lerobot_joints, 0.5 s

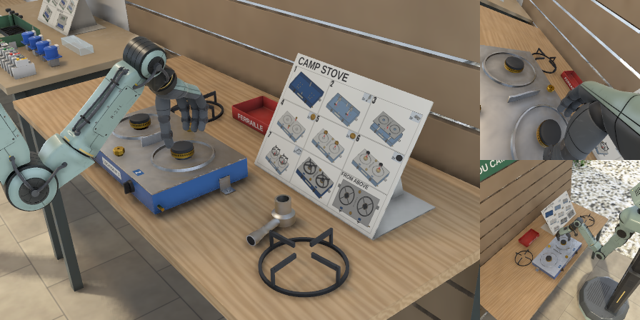R joints 8 10 122 21 -99 -26, 563 22 949, 0 0 -100, 89 46 0, 74, tips 19 10 149, 27 103 150, 5 103 150, -16 103 146. Torso joints 662. Base. Camera -78 -1112 1558, 51 72 -47, 79 -61 -6
{"j1.pos": 7.7, "j2.pos": 9.5, "j3.pos": 121.9, "j4.pos": 20.6, "j5.pos": -99.1, "j6.pos": -25.9, "grip.pos": 64, "thumb_x.pos": 19.1, "thumb_y.pos": 9.5, "thumb_z.pos": 149.0, "index_x.pos": 27.4, "index_y.pos": 102.8, "index_z.pos": 150.2, "middle_x.pos": 5.1, "middle_y.pos": 102.8, "middle_z.pos": 150.0, "ring_x.pos": -16.5, "ring_y.pos": 102.9, "ring_z.pos": 145.6, "t1.pos": 662.5, "forward.pos": 0.0, "left.pos": 0.0, "turn_left.pos": 0.0}

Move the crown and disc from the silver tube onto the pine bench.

{"j1.pos": 7.5, "j2.pos": 6.3, "j3.pos": 117.8, "j4.pos": 20.2, "j5.pos": -92.4, "j6.pos": -28.2, "grip.pos": 43, "thumb_x.pos": 19.2, "thumb_y.pos": 23.0, "thumb_z.pos": 149.0, "index_x.pos": 27.4, "index_y.pos": 89.9, "index_z.pos": 150.2, "middle_x.pos": 5.1, "middle_y.pos": 88.6, "middle_z.pos": 150.1, "ring_x.pos": -16.5, "ring_y.pos": 88.8, "ring_z.pos": 145.6, "t1.pos": 662.5, "forward.pos": 0.1, "left.pos": 0.0, "turn_left.pos": 0.0}
